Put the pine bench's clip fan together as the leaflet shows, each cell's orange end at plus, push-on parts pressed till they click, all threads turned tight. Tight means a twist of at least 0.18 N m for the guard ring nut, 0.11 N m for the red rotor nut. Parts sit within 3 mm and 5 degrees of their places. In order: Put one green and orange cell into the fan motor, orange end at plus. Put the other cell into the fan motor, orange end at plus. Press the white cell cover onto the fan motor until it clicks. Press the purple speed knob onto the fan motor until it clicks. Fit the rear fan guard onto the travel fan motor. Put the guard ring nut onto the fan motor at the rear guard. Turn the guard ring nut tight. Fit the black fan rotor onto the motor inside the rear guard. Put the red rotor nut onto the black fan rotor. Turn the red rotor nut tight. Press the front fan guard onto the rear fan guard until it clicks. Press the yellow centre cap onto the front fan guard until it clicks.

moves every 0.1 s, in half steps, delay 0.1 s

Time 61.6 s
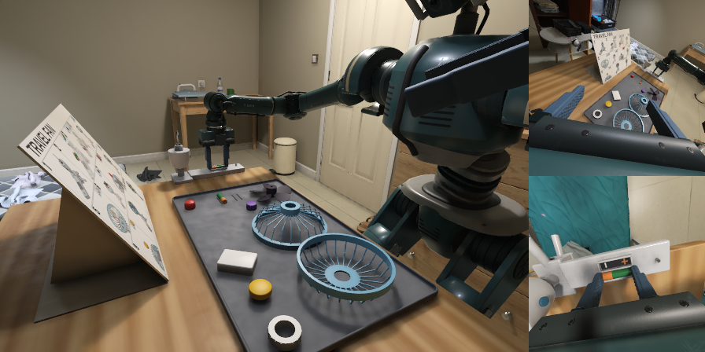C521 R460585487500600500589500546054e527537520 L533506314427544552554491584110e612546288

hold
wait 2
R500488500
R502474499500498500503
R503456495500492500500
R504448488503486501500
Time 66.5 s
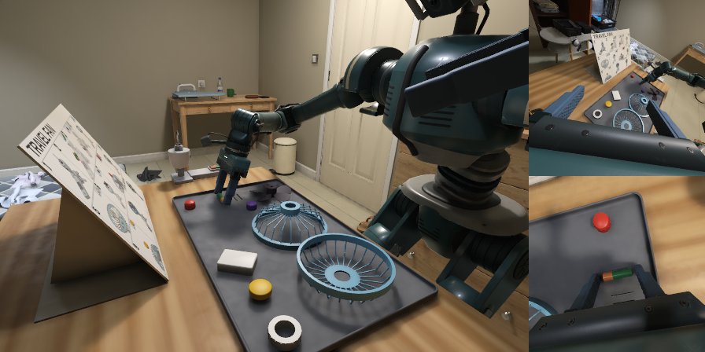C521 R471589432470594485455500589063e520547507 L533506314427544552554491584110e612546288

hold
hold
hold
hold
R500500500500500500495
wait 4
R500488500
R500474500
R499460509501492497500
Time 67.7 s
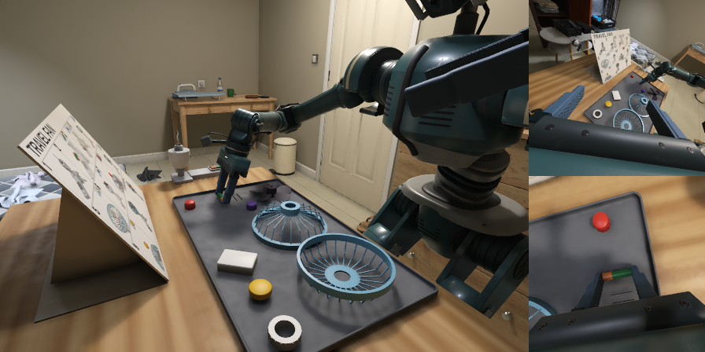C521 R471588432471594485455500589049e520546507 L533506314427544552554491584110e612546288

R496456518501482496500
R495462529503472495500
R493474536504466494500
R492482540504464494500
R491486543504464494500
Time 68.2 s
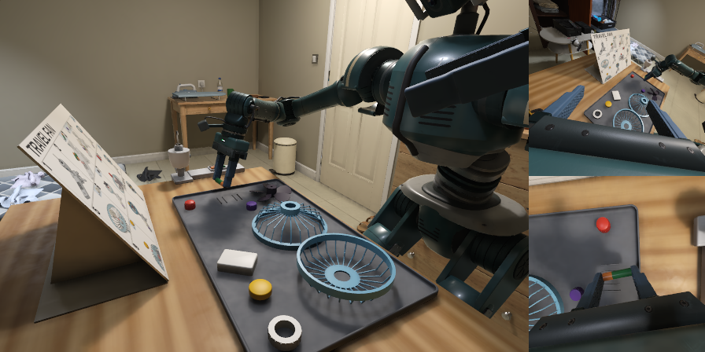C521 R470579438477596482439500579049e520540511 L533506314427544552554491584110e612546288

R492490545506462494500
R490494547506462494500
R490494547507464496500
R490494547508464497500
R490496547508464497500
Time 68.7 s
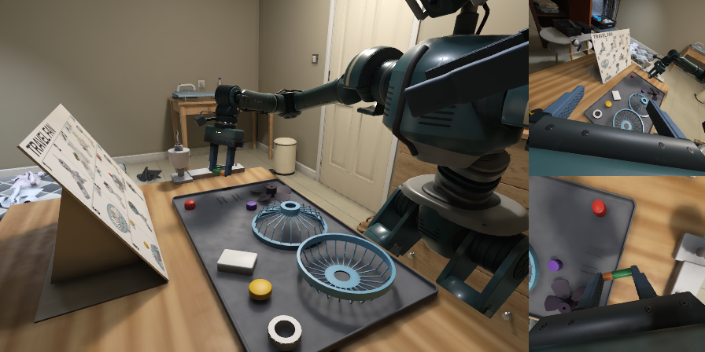C521 R468576450489598481416501554049e522535517 L533506314427544552554491584110e612546288

R490498546507464496500
R490500547508464497500
R490500547508462497500
R490500547508462499500
R488500548508464499500
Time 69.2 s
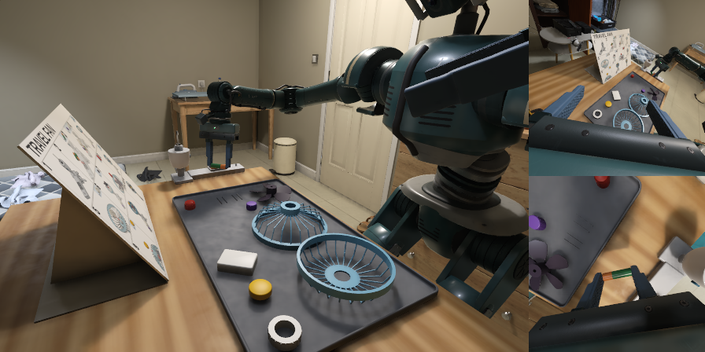C521 R465575463497599485403501523049e523531519 L533506314427544552554491584110e612546288

R488502548508464499500
R490502547508462499500
R490502547509462501500
R489502550509464501500
R487502551507464502500
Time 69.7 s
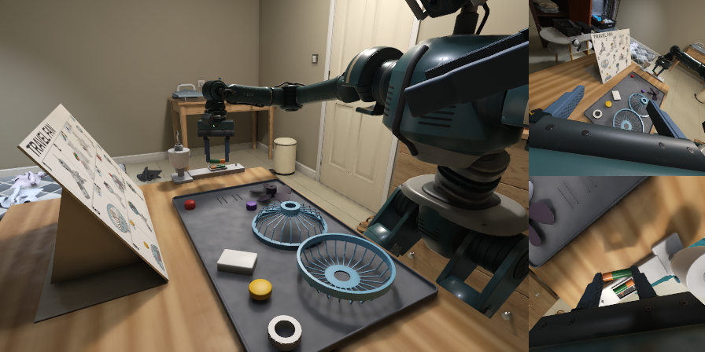C521 R462576475501600492401500488049e524529521 L533506314427544552554491584110e612546288

R487502549507464502500
R489502544507466502500
R490504539507472502500
R490504535505482503500
R492502528503490501500
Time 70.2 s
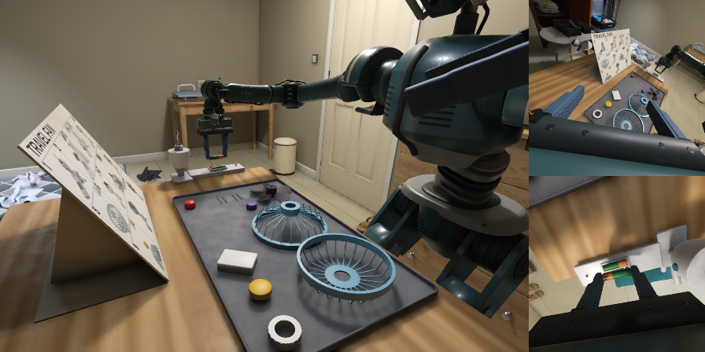C521 R459576488501600499409501459049e525527522 L533506314427544552554491584110e612546288

R497502516
hold
R500500500
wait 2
R501506497
R503514495
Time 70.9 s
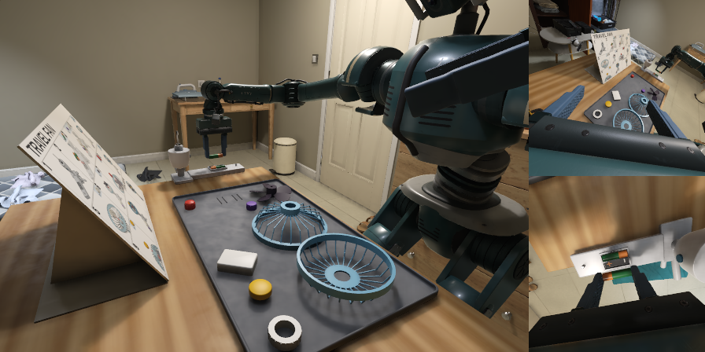C521 R458577492501600500411501455049e526527523 L533506314427544552554491584110e612546288

R503524495
R502528493
R503528495
R502522499
R501514502
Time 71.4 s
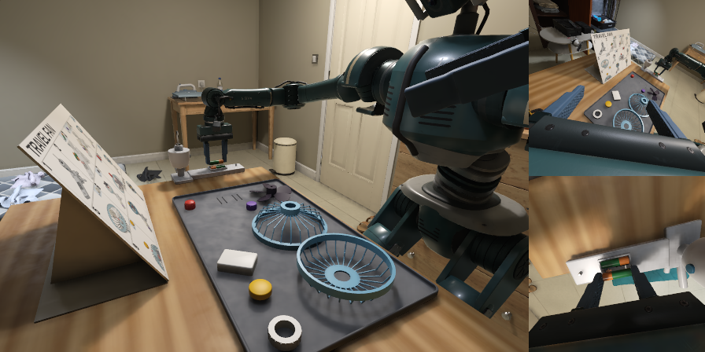C521 R459583490501600500411501455049e526528523 L533506314427544552554491584110e612546288

R500510500
hold
R500502500
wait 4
R501500502
hold
hold
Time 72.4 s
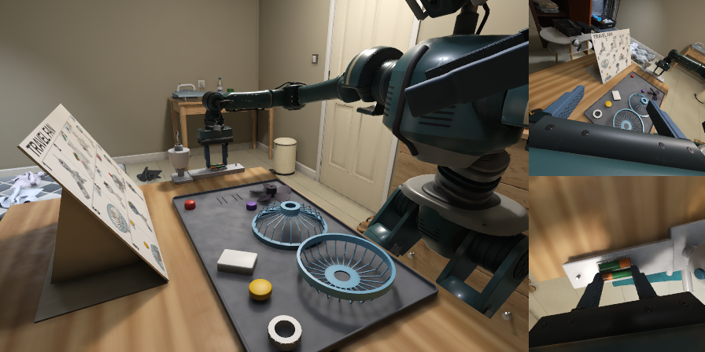C521 R459585491501600500411501455049e526529523 L533506314427544552554491584110e612546288

hold
R500500500498500501511
hold
R500500500500500500500
hold
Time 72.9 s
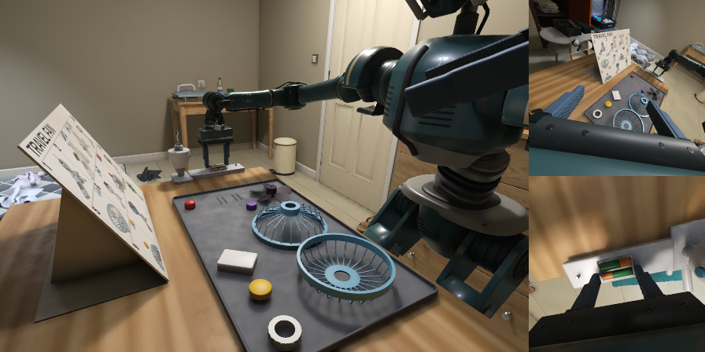C521 R459585491500600499411500455060e527529523 L533506314427544552554491584110e612546288

hold
hold
R500488500
R501474497500500500524
R505456484
R509448463497504499500
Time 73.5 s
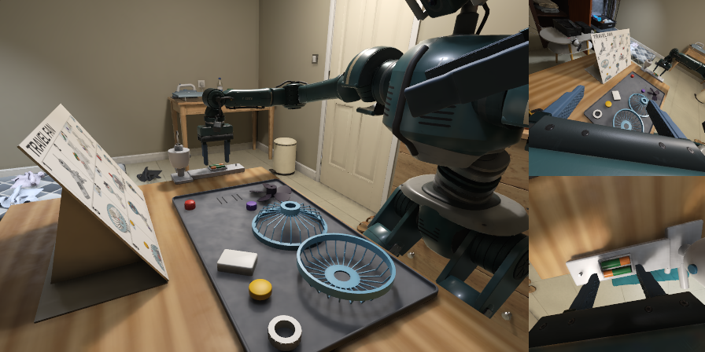C521 R459581490500600500411500455069e527528523 L533506314427544552554491584110e612546288

R517454431495510497500
R524468406492514496500
R528480394492518496500
R529486389491518497500
R529492389491518497500
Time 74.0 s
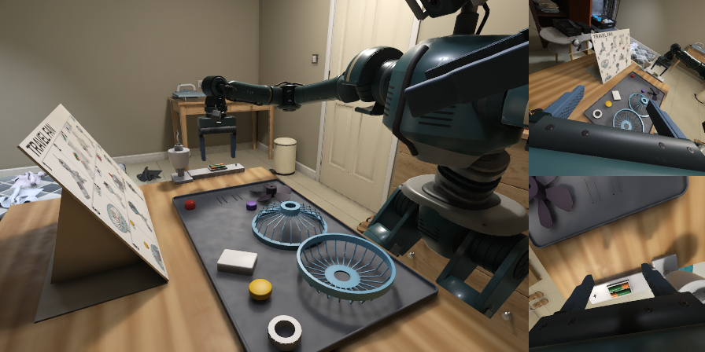C521 R465572468502600494406500465084e522529519 L533506314427544552554491584110e612546288

R529494389491518497500
R529496389491518497500
R529498389489518497500
R529500389489520497500
R527500390489520497500
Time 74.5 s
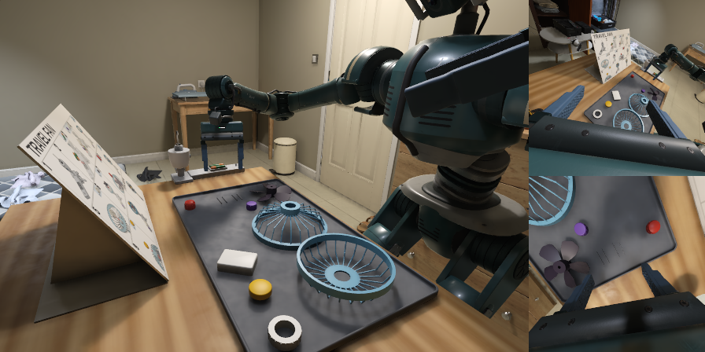C521 R472571439503599485402500482084e514535507 L533506314427544552554491584110e612546288

R526500388489518499500
R526500388489518499500
R527502390489518499500
R527502390489518499500
R527504390489518499500
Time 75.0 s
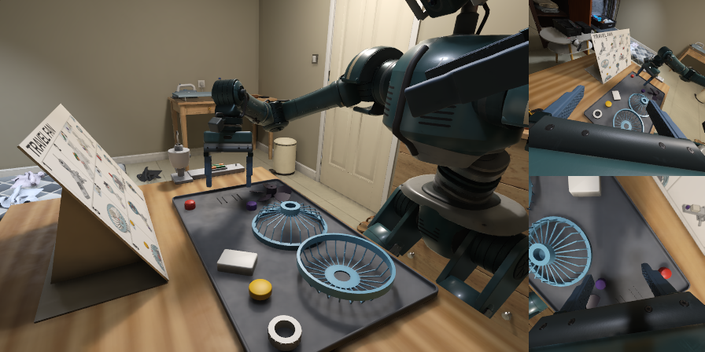C521 R480571409501597475400500499084e508541489 L533506314427544552554491584110e612546288

R527504390490520501500
R527504390490520501500e496520419
R526502393490518501500e500518418
R524504401490514501500
R520504415492510503500
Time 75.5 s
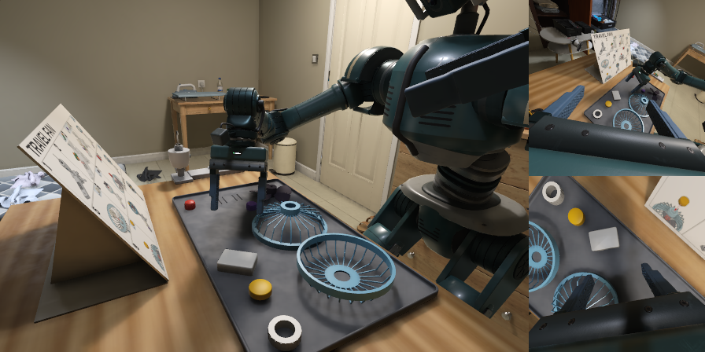C521 R487572379495594467401501516084e506546468 L533506314427544552554491584110e612546288

R514504441496506501500
R509502463
R503500484
R501500496
hold
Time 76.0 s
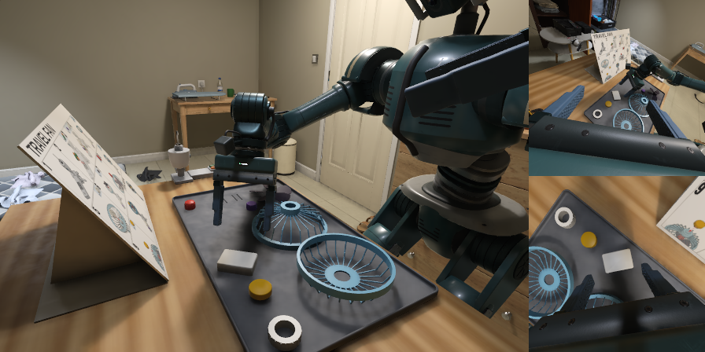C521 R489573368494594465402500520084e506546456 L533506314427544552554491584110e612546288

hold
R499510498
R497522492
R495538485500502500500
R494550481
R496550480
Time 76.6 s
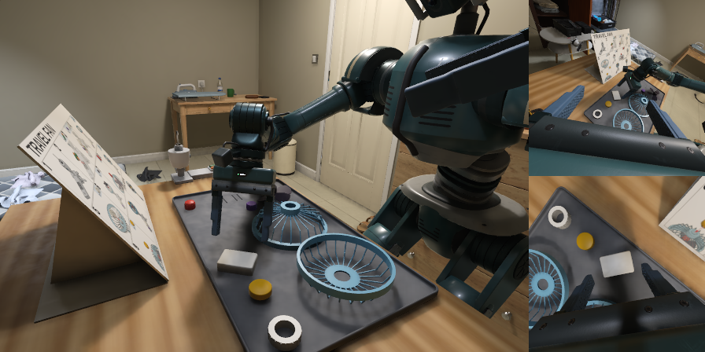C521 R489579366493594465402500520084e507548455 L533506314427544552554491584110e612546288

R497542484
R498532488
R497524492
R499512496
hold
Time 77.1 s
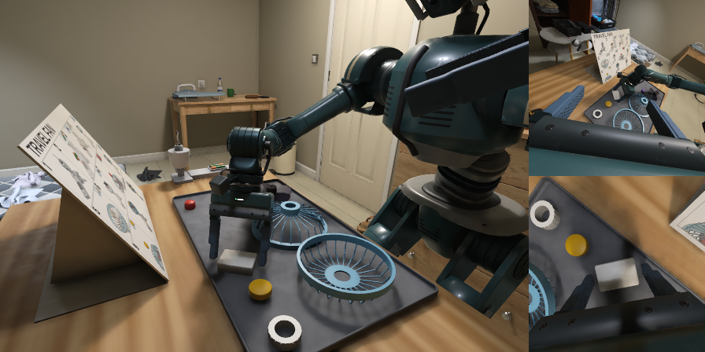C521 R488588362493594465402500520084e509551453 L533506314427544552554491584110e612546288

hold
R500500500500500500475
hold
hold
hold
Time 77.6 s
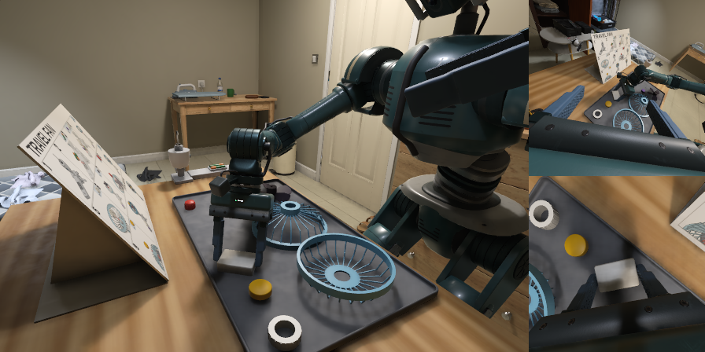C521 R488588362493594465402500520067e509551453 L533506314427544552554491584110e612546288

hold
hold
hold
R500500500498500501490
hold
R500500500500500500500
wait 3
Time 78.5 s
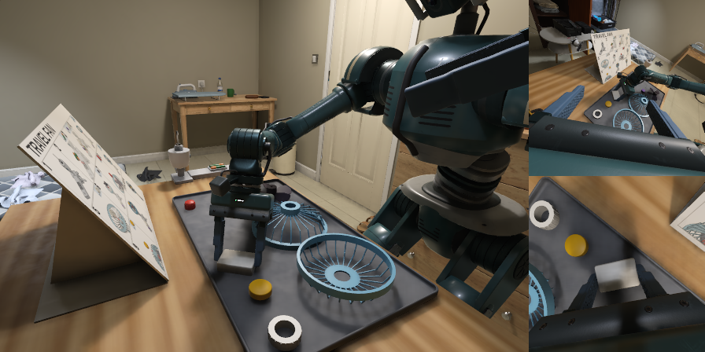C521 R488588362493593465402500520066e509551453 L533506314427544552554491584110e612546288

R500488500
R499476503500502500500
R496462518500508500500
R491456537500514500500
R487464549500524500500e497500535
R487478555500532500500
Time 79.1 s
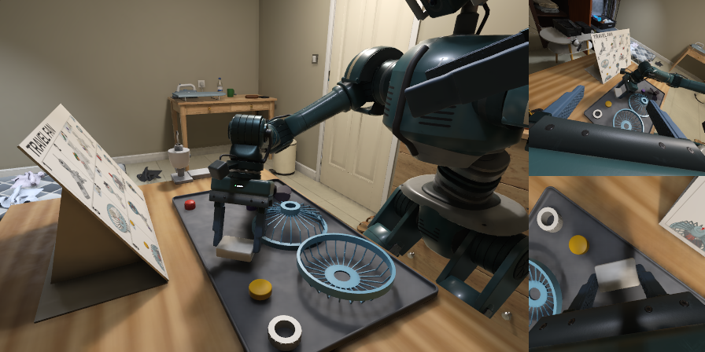C521 R487581366491593465403500526066e508549456 L533506314427544552554491584110e612546288

R487488557502536499500
R485490556502536499500
R485492556500536500500
R485494558500536500500
R485494558500536500500
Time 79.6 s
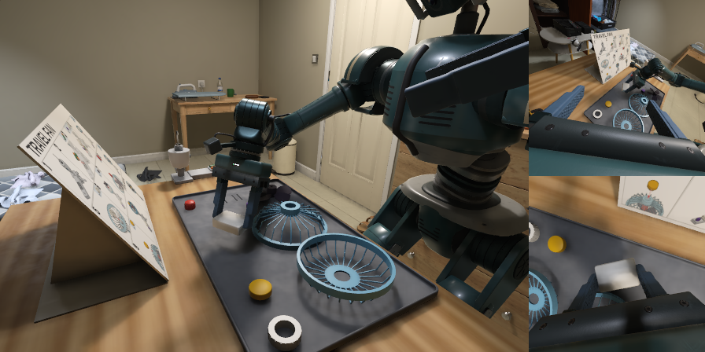C521 R483577381480593470416500555066e508550467 L533506314427544552554491584110e612546288

R485494558500536500500
R487496557500536500500
R485496558502536499500
R485498558502536499500
R487498557500536500500
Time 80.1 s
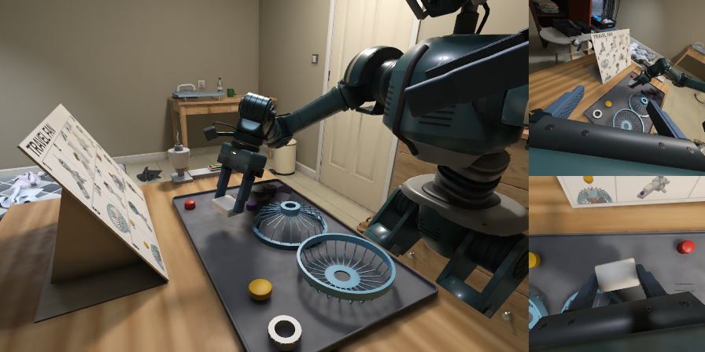C521 R479575396472593478439500580066e510551477 L533506314427544552554491584110e612546288

R487498557500536500500e501486542
R487498557500536500500e499482540
R488498559500536500500e501480540
R488500559499536498500e502478539
R488498559502536499500e504482539
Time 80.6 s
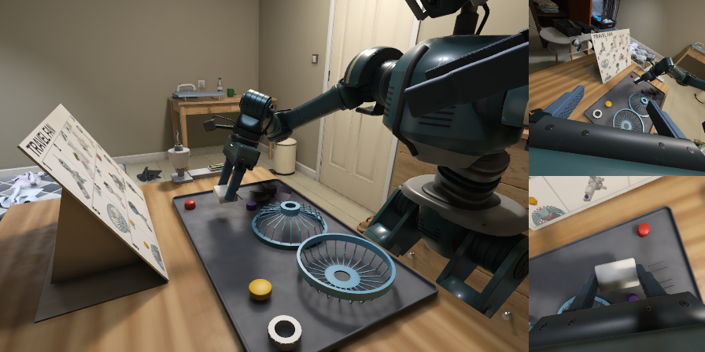C521 R476575412466593489469500595066e511549487 L533506314427544552554491584110e612546288

R488500559502536499500
R488500559500536500500e507486534
R488500559500536500500e506478536
R488500559500536500500e507480534
R488502559502536499500
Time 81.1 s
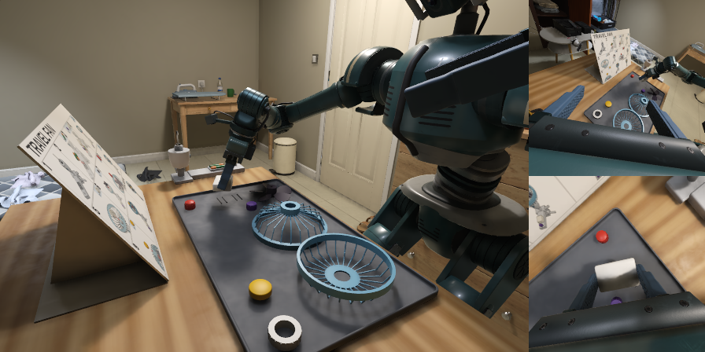C521 R473574428464593501503500600066e512544497 L533506314427544552554491584110e612546288

R490502558502534499500
R490500558500536500500e510484530
R490500558500536500500e509476533
R488500559500536500500e509480528
R490502558500536500500
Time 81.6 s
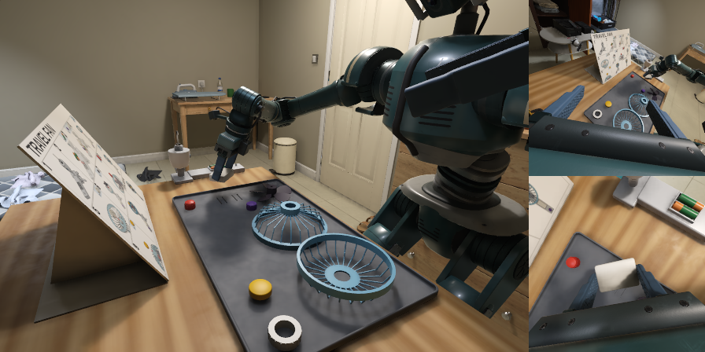C521 R470575444467593513535500594066e515540505 L533506314427544552554491584110e612546288

R490502558500536500500
R490502558502536499500
R490500558502536499500
R492502558500536500500
R492502558500536500500
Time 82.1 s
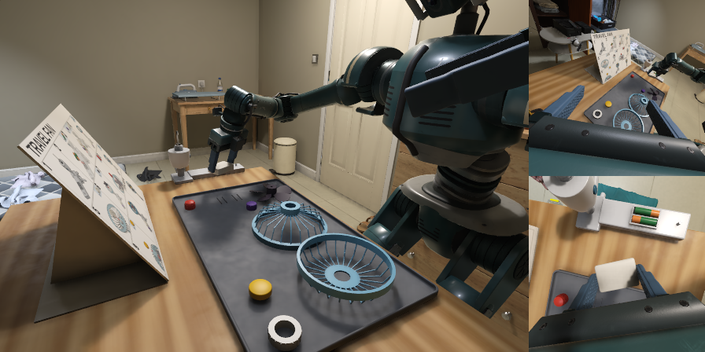C521 R467575459473593523564499577066e518537511 L533506314427544552554491584110e612546288

R492502558500536500500
R490502558500534500500
R490504558500530500500
R490504558500526500500
R490502547500516500500
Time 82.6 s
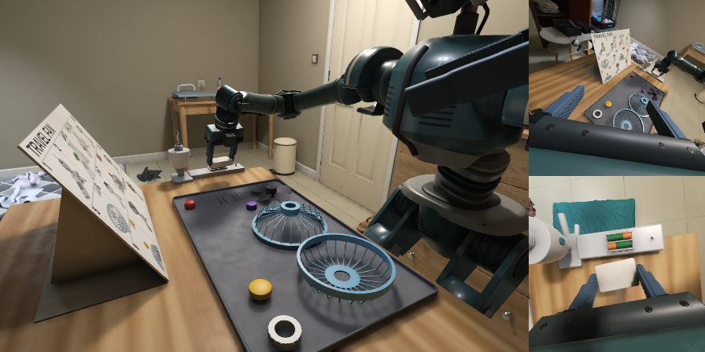C521 R464576475482594530585500552066e522535516 L533506314427544552554491584110e612546288

R494500532
R499500515500502500500
hold
hold
hold
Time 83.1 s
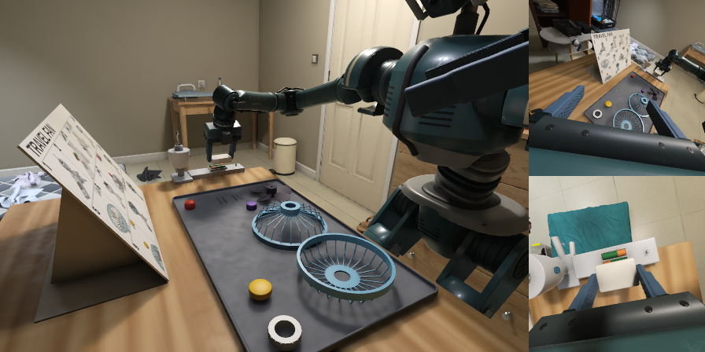C521 R463576483484594532589500545066e524533519 L533506314427544552554491584110e612546288

hold
R499500498
hold
R499500498
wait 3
R495504510
R490508520
R485516530
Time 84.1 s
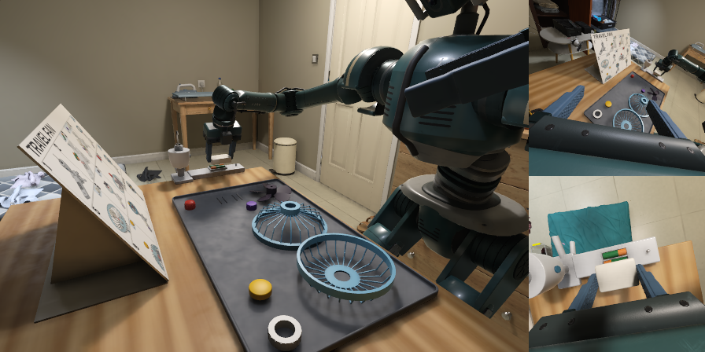C521 R463576483484594532589500545066e524534519 L533506314427544552554491584110e612546288

R483522533
R489526523
R495526510503500501500
R499522503
R500514500500500500500
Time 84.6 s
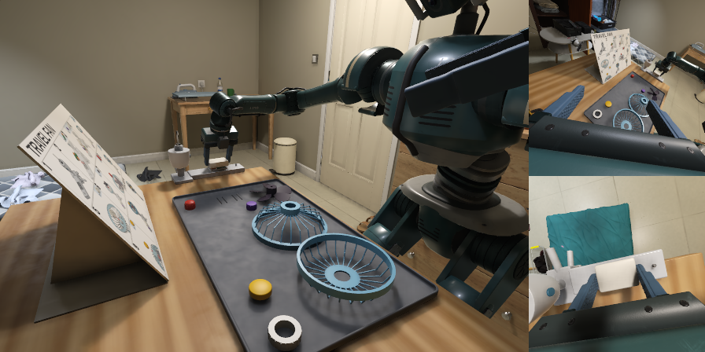C521 R460582489484593532589500545066e525534520 L533506314427544552554491584110e612546288

R500506500
hold
hold
R500502500
R500506500
R500510500
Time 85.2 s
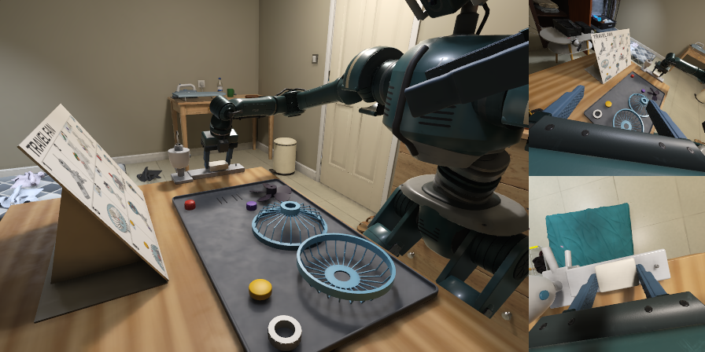C521 R460584489484593532589500545066e526534520 L533506314427544552554491584110e612546288

R502512499
R502518499
R502522499
R502526499
R500530500
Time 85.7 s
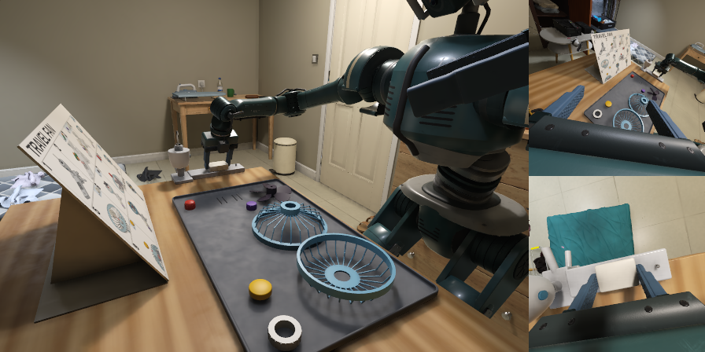C521 R460585489483593532589500545066e526535520 L533506314427544552554491584110e612546288

R500536500
R500540500
R496504501500500500500
R500504500499500498500
hold
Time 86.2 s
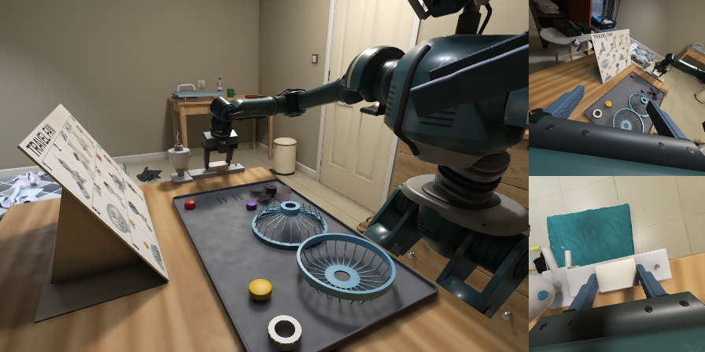C521 R460585489484593533589500545066e526535520 L534506314427544552554491584110e612546288

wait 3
R502502499
R502498499
hold
hold
R502500499499500498513
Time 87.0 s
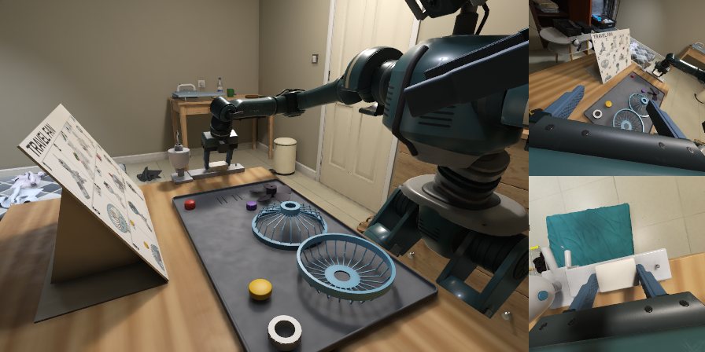C521 R459585489484593532589500545066e526534520 L533506314427544552554491584110e612546288

hold
hold
hold
hold
hold
R499488498
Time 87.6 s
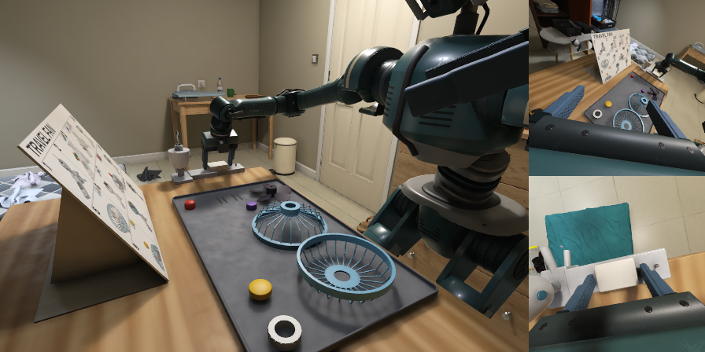C521 R460584489484593532589499545079e526534520 L533506314427544552554491584110e612546288

R503476495500498500463
R508458485500492500500
R513448475500486500500
R520456464500476500500
R524472456500468500500
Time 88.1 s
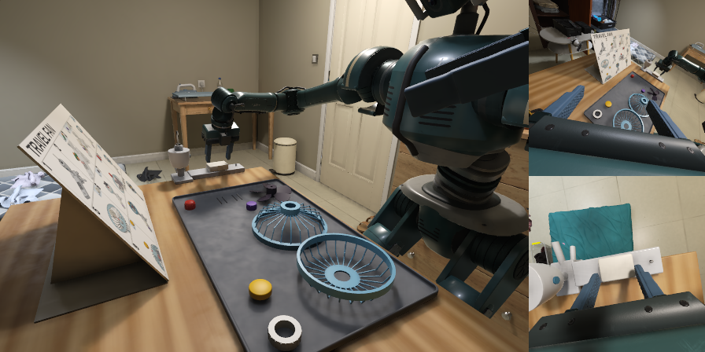C521 R461576486483593531587499550057e525532520 L533506314427544552554491584110e612546288

R524482452500464500500
R526488451499462498500
R527492449499462498500
R527494449499462498500
R527496449497462499500
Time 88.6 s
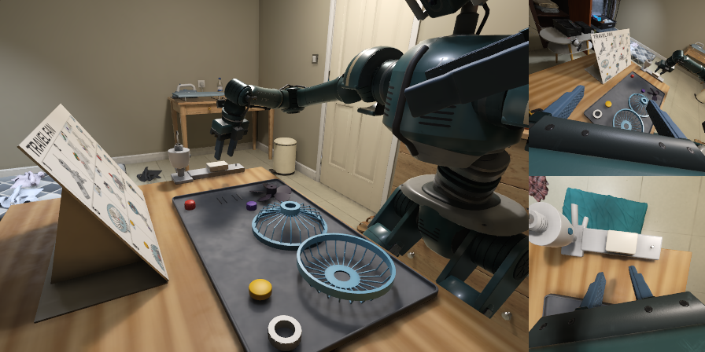C521 R468571473474594524566499575042e525531521 L533506314427544552554491584110e612546288

R527498449497462499500
R527500449499464498500
R527500449499464498500
R527500449499462498500
R529500448499462498500
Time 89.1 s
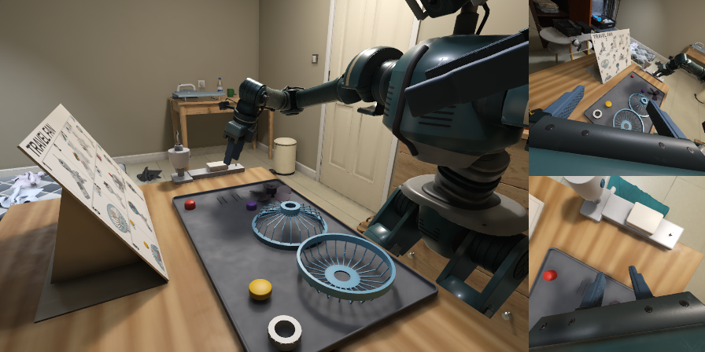C521 R475571459469594513536499593042e524533519 L533506314427544552554491584110e612546288

R529500448499462498500
R529502448499462498500
R529502448499464498500
R530502450499464498500
R530504450499462498500
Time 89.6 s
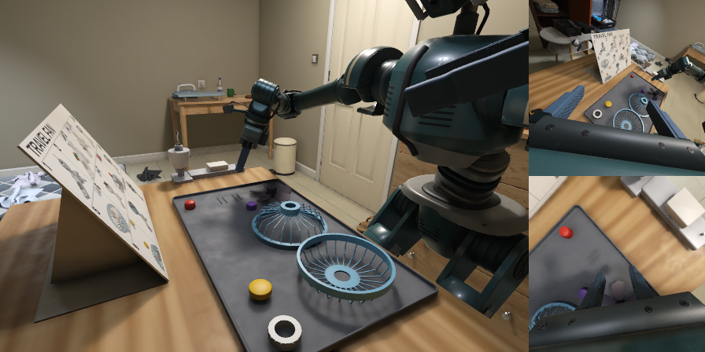C521 R483571445468595501502499600042e521536515 L533506314427544552554491584110e612546288

R529506448499462498500
R529504448500464500500
R530504450500464500500
R529504453499466498500
R527506455499472498500
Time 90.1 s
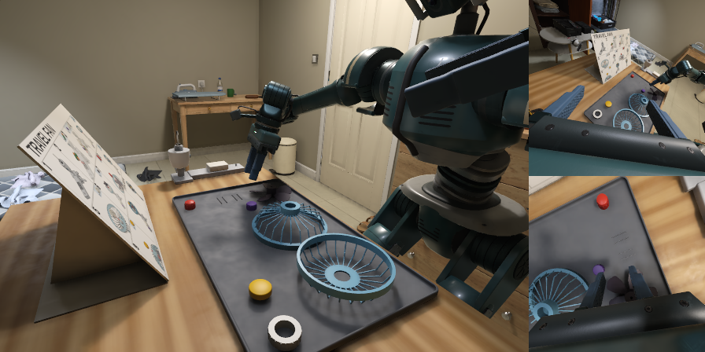C521 R491572432470595491468499595042e518539509 L533506314427544552554491584110e612546288

R522506463500482500500
R517502473500490500500
R508500487
hold
R500502500
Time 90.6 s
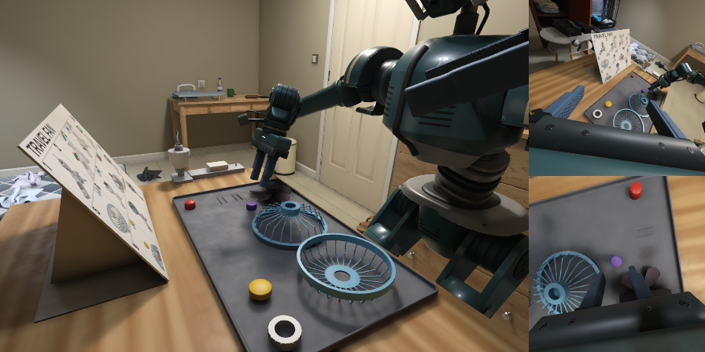C521 R496573423472595486453499588042e515542503 L533506314427544552554491584110e612546288

hold
R500502500
R497508499
R493520498
R487538494
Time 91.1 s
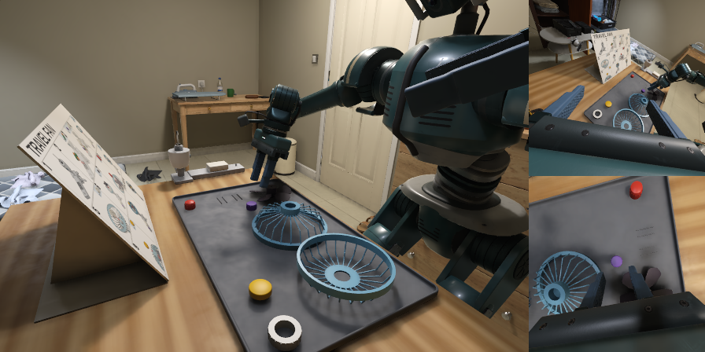C521 R496574423472595486454500589042e515542503 L533506314427544552554491584110e612546288

R484550490
R485550492
R487542494
R490532495
R494522496
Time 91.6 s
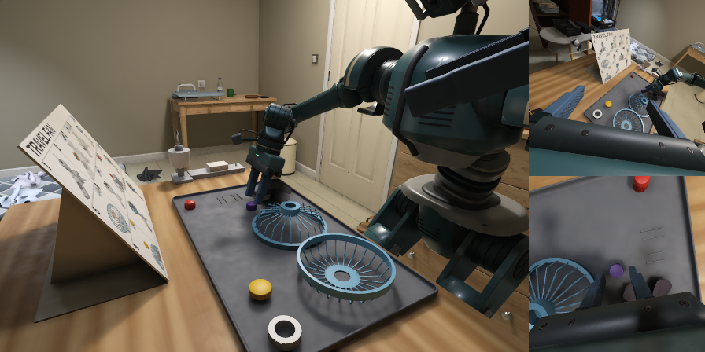C521 R492585421473595486454499589042e517546502 L533506314427544552554491584110e612546288

R497512499
R500504500
hold
R500500500500500500476
hold
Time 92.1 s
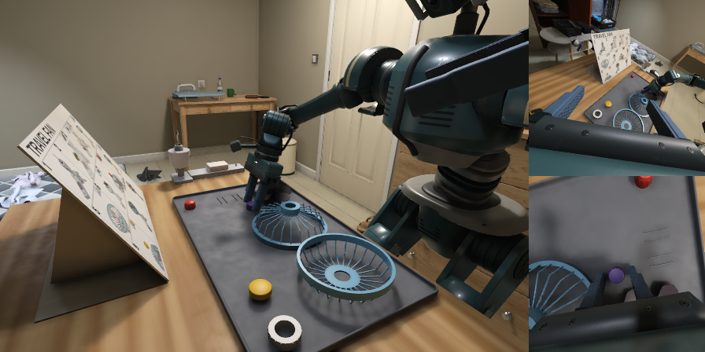C521 R492588421472595486454499589042e517548502 L533506314427544552554491584110e612546288

hold
hold
hold
hold
R500488500
R499476503500502500490
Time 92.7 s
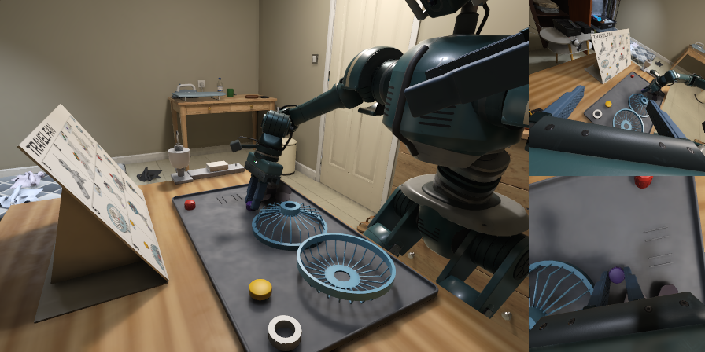C521 R492588421472595486454499589026e517548502 L533506314427544552554491584110e612546288

R496460512500508500500
R494452525500516500500
R493456542499526498500
R488468554500532500500
R486478559500536500500
